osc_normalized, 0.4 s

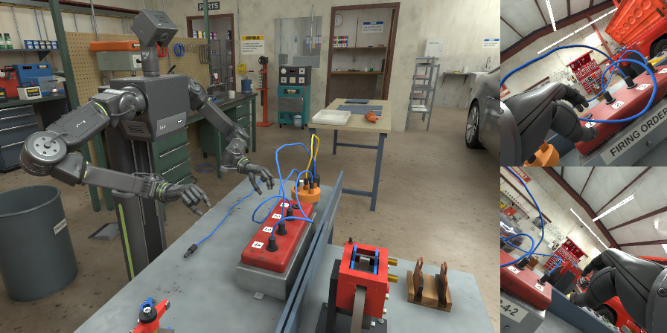R 444 -321 217, 78 -7 -62, 61 -6 79, 21, tips 12 16 105, 12 62 105, 6 37 62, -8 34 56, -18 33 50. L 530 -35 169, 54 -30 -79, -80 10 -59, 37, tips 13 -15 104, 20 -64 105, 5 -64 105, -8 -34 55, -18 -33 50. Base. Camera 892 -1021 647, -37 86 -35, 92 38 -2

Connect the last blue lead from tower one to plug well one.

[0.000, 0.000, 0.000, 0.000, 0.000, 0.000, 0.48, 0.000, 0.000, 0.000, 0.000, 0.000, 0.000, 0.000, 0.000, 0.000, 0.000, 0.000, 0.000, 0.000, 0.000, 0.000, -0.112, 0.067, 0.011, 0.123, -0.131, -0.048, 0.09, 0.000, 0.000, 0.000, 0.000, 0.000, 0.000, 0.000, 0.000, 0.000, 0.000, 0.000, 0.000, 0.000, 0.000, 0.000, 0.000, 0.000, 0.000]
